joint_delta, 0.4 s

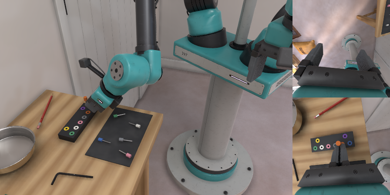R joints -23 60 96 -76 61 141, 713 -51 57, 33 -56 -76, -86 -50 0, 2. L joints 1 19 98 -22 64 9, 572 387 293, 0 0 -100, 0 -100 0, 94. Camera 982 490 538, -53 -59 -61, -74 67 0

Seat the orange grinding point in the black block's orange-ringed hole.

R510516505480491522502
